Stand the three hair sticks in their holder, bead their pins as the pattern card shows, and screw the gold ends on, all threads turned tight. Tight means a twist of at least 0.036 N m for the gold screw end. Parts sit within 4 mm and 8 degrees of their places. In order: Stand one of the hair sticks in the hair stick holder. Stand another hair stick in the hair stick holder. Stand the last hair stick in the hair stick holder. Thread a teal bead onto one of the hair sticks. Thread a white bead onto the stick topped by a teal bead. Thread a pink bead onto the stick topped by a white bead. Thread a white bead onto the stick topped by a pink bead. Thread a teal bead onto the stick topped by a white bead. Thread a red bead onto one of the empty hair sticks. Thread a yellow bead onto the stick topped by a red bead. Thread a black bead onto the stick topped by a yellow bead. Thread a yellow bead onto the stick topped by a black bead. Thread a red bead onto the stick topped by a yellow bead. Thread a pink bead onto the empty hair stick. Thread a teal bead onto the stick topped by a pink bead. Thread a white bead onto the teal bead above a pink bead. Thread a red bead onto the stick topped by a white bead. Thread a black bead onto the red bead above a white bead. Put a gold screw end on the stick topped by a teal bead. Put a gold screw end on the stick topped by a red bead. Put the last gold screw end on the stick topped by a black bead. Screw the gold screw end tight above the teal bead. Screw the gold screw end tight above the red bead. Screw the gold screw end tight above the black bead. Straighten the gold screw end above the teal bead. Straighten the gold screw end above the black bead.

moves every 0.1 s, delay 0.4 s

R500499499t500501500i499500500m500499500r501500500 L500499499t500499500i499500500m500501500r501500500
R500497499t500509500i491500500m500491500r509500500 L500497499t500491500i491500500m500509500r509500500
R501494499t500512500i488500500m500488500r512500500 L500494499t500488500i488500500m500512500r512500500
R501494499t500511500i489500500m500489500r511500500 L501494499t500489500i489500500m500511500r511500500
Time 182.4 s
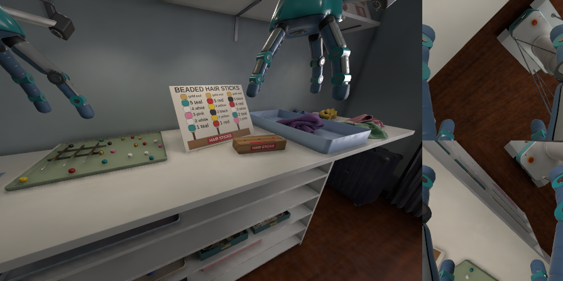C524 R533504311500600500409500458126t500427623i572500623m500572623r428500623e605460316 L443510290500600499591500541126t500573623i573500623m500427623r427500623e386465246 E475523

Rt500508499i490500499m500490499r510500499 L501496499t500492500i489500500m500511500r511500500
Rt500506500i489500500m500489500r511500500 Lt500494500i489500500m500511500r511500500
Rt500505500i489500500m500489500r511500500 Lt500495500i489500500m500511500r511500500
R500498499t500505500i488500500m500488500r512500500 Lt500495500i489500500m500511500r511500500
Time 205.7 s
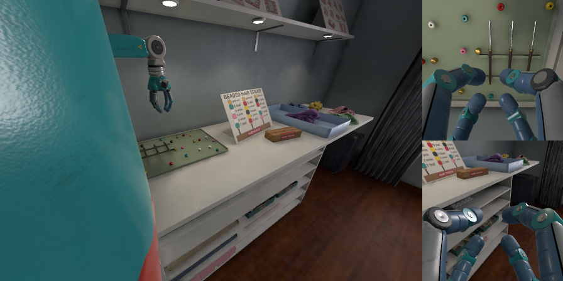C528 R556564253543500590564571469029t500478623i522500623m500521623r478500623e551547137 L451541395500600500478500403024t500519623i519500623m500481623r481500623e404487341 E558528

hold
L500498500
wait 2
L499514503
L497529507
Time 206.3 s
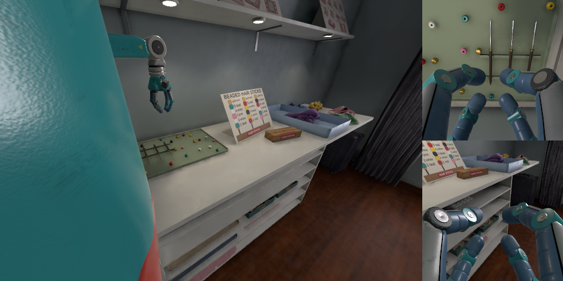C528 R556564253543500590564571469029t500478623i522500623m500521623r478500623e551547137 L452541395500600500478500403024t500519623i519500623m500481623r481500623e404487341 E558528

L496539509e507522500
L496542510
L496545509
L496544510
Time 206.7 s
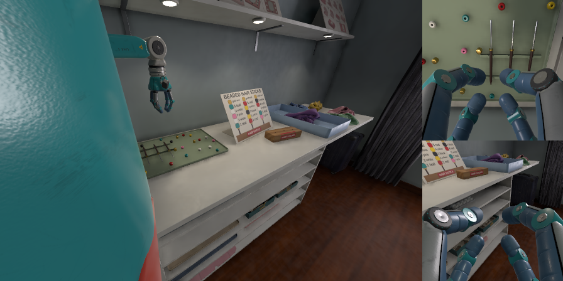C528 R556564253543500590564571469029t500478623i522500623m500521623r478500623e551547137 L451543396500600500478500403024t500519623i519500623m500481623r481500623e405488341 E558528

L496544510
L496544510
L496539508501501500500e517524499
L496533507
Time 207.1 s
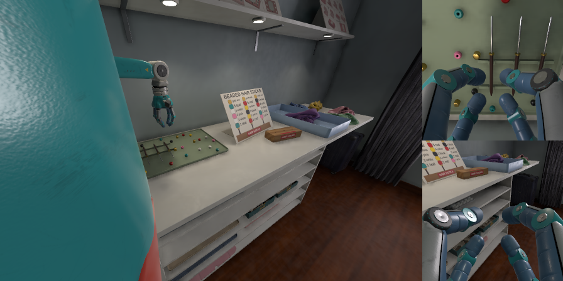C528 R556564253543500590564571469029t500478623i522500623m500521623r478500623e551547137 L450561400500600499477499403024t500519623i519500623m500481623r481500623e409497342 E558528

L498519504
hold
hold
hold
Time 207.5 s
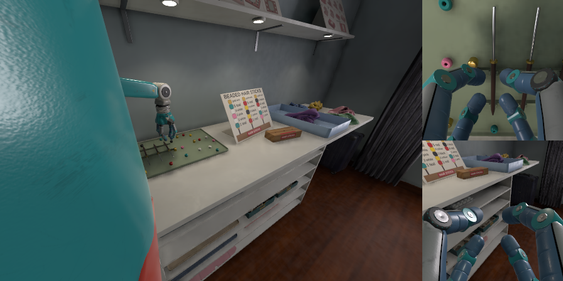C528 R556564253543500590564571469029t500478623i522500623m500521623r478500623e551547137 L448580404500600500477500403024t500519623i519500623m500481623r481500623e416507342 E558528

hold
hold
L500508498
L500517496
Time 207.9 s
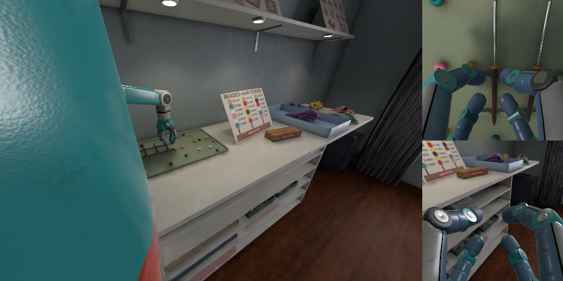C528 R556564253543500590564571469029t500478623i522500623m500521623r478500623e551547137 L448585405500600500476500403024t500519623i519500623m500481623r481500623e419510342 E558528

L500519496
L500516498
L500514499
L500512499
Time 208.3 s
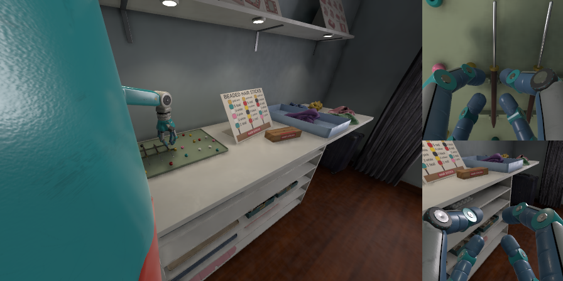C528 R556564253543500590564571469029t500478623i522500623m500521623r478500623e551547137 L448587404500600500477500403024t500519623i519500623m500481623r481500623e419510342 E558528

L500507500
hold
hold
L500499499
